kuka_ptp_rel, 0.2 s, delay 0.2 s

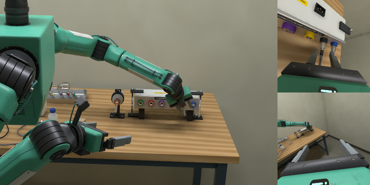R joints -28 34 56 140 -66 72 -38, 347 -358 372, 63 74 -25, 76 -65 -1, 110. L joints 61 54 -81 83 30 -73 -43, 695 522 99, 40 54 -74, 89 -5 45, 42. Torso joints 770. Base. Camera 350 -1461 883, 6 94 -34, 100 -5 4

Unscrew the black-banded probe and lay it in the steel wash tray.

L: PTP_REL {A1 1.73, A2 -3.11, A3 -0.42, A4 -4.11, A5 4.13, A6 -5.13, A7 -6.33}
L: GRIP(12.5)
